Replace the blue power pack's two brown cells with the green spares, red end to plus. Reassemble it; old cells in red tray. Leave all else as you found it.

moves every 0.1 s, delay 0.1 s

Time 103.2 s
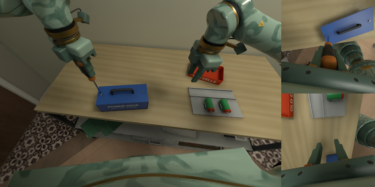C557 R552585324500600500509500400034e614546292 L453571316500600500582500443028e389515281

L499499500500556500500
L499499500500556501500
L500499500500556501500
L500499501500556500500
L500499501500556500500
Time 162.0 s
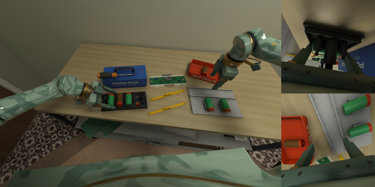C557 R591609332500600501482501402079e630544270 L465624319573568508492498600082e379568262

R490493455498492501500
R493495466498494501500
R495497479499496500500
R497500491
hold
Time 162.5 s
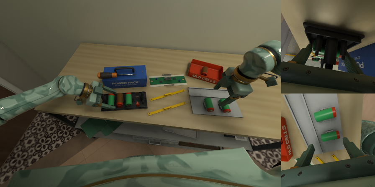C557 R587606313500600501493501400079e634540259 L465624319573568508492498600082e379568262

hold
R499500502
R499502501
R498511501
R496521502
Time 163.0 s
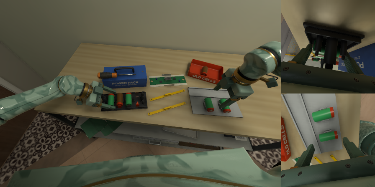C557 R587607312500600501493501400079e634540260 L465624319573568508492498600082e379568262

R495527503499501500500
R495530502
R497525502
R498517502
R500509502
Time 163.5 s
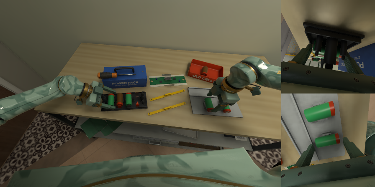C557 R586620312500600499492499400079e633544263 L465624319573568508492498600082e379568262

hold
R499500501
hold
R499500502500500500460
R499500502500500500460
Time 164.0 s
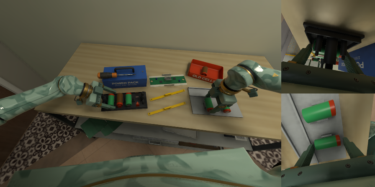C557 R586622312500600500492500400079e633545263 L465624319573568508492498600082e379568262

R499501501500500500460
R499501501500500500490
R500501502500500500490
R500501502500500500490
hold
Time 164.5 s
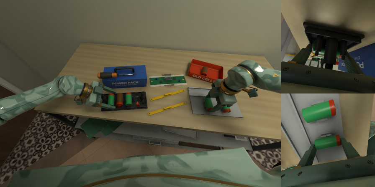C557 R586622312500600500492500400068e633545263 L465624319573568508492498600082e379568262

hold
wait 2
R499491502
R498480502
R491471502
R481468504499499500500
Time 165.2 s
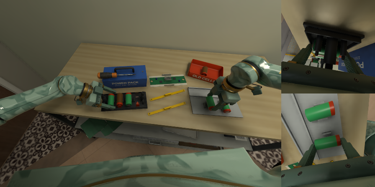C557 R585616312500600500492500400068e633544262 L465624319573568508492498600082e379568262

R465476506499498500500e490503525
R450486507500497500500e482509538
R444492508500497500500e476513544
R443493507499497500500e471513545
R442492507e466511545
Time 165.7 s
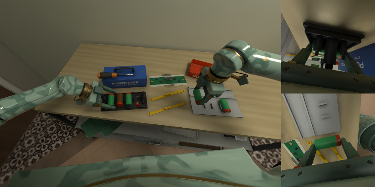C557 R562606315500600500497500400068e626546277 L465624319573568508492498600082e379568262

R443492508500498501500e462508542
R442493508500497501500
R443493507500497500500
R443492507500497500500
R443492508500497501500
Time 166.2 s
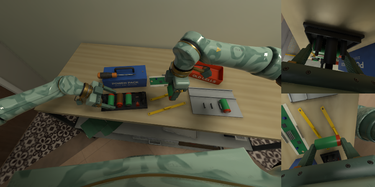C557 R530602317500600500502500400068e603551300 L465624319573568508492498600082e379568262

R443495507500497501500
R443498507500497500500
R445501507500497500500
R451506507500497501500
R468518505
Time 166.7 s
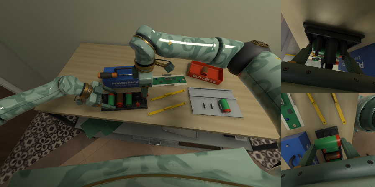C557 R500600320501600499507499400068e574551313 L465624319573568508492498600082e379568262

R486529504
R497529503
R500522502
R500512502
hold
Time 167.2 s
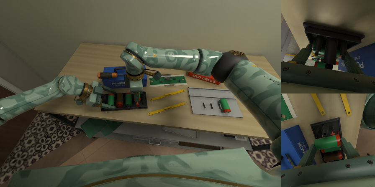C557 R494612321500600500508500400068e565558312 L465624319573568508492498600082e379568262

hold
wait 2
R500507501501500500500
R501512501
R501512502
R500511503
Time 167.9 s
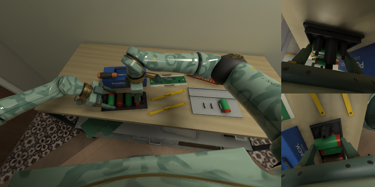C557 R494615321500600501508501400068e566560311 L465624319573568508492498600082e379568262

R499510502
R499510501
R499510501
R499510502
R500508502
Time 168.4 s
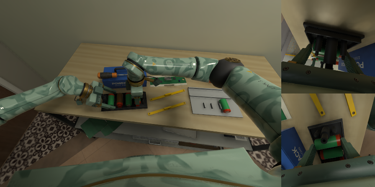C557 R494620321499600501508501400068e565563310 L465624319573568508492498600082e379568262

hold
hold
R500503501500500499511
R500501501
R500498502
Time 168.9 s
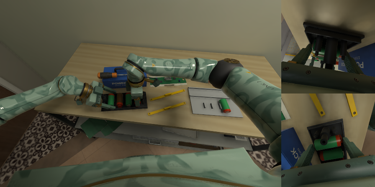C557 R494621321500600501508501400079e565563310 L465624319573568508492498600082e379568262

R500497502
R500495501
R499493501
R499495502
hold
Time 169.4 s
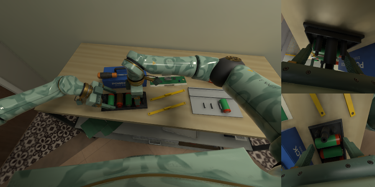C557 R494618321500600501508501400079e565562310 L465624319573568508492498600082e379568262

hold
hold
R500501501499500500461
hold
hold
hold
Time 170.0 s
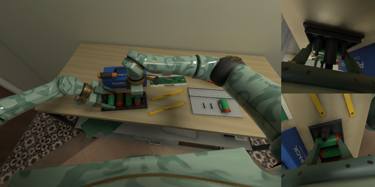C557 R494618321500600501508501400040e566561311 L465624319573568508492498600082e379568262

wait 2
R499503502
R499507502
R499509502
R500511501
R500513502
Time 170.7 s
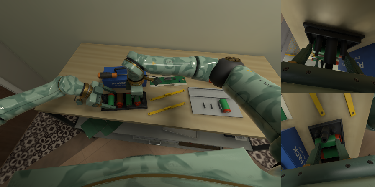C557 R494619321500600501508501400040e565562310 L465624319573568508492498600082e379568262

R500514502
R500515501
hold
hold
R500505501
R498493501
